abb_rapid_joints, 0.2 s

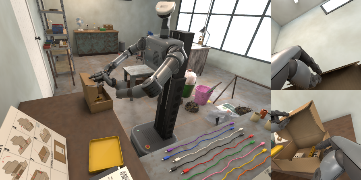R joints 3 66 -31 122 94 -18 30, 485 -121 67, -8 88 -47, 100 10 2, 71, tips 17 -13 122, 29 105 124, 6 43 75, -13 40 67. L joints 58 38 -95 94 -57 -95 136, 595 10 206, 98 -12 -14, -17 -22 -96, 0, tips 16 -39 123, 24 -53 126, 6 -45 64, -14 -43 57. Torso joints 652. Base. Camera 687 891 614, -38 -78 -49, -91 41 4
T_ROB_R: MoveAbsJ [3.2,65.8,-30.9,122.1,93.6,-17.6,29.7], vmax, fine, tool0;
T_ROB_R: g_MoveTo 71.2;
T_ROB_R: Set_thumb [16.5,-13.3,121.7];
T_ROB_R: Set_index [29.0,105.5,123.6];
T_ROB_R: Set_middle [5.6,43.4,75.1];
T_ROB_R: Set_ring [-13.1,40.3,67.2];
T_ROB_L: MoveAbsJ [57.8,37.8,-94.7,94.4,-57.0,-95.1,135.8], vmax, fine, tool0;
T_ROB_L: g_MoveTo 0.0;
T_ROB_L: Set_thumb [16.5,-38.8,122.5];
T_ROB_L: Set_index [24.0,-53.4,125.6];
T_ROB_L: Set_middle [5.6,-45.1,63.6];
T_ROB_L: Set_ring [-13.5,-42.5,56.7];
Set_torso [652.5];
Set_base [0.0,0.0,0.0];

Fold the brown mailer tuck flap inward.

T_ROB_R: MoveAbsJ [3.8,65.7,-31.5,121.4,93.5,-18.4,30.7], vmax, fine, tool0;
T_ROB_R: g_MoveTo 69.7;
T_ROB_R: Set_thumb [16.5,-12.3,121.7];
T_ROB_R: Set_index [29.0,106.6,122.5];
T_ROB_R: Set_middle [5.6,43.3,75.1];
T_ROB_R: Set_ring [-13.3,40.2,66.6];
T_ROB_L: MoveAbsJ [57.7,37.8,-94.7,94.2,-56.4,-94.6,135.7], vmax, fine, tool0;
T_ROB_L: Set_thumb [18.9,-51.1,118.0];
T_ROB_L: Set_index [23.0,-38.4,119.6];
T_ROB_L: Set_middle [5.6,-45.1,63.5];
T_ROB_L: Set_ring [-13.3,-41.8,57.1];
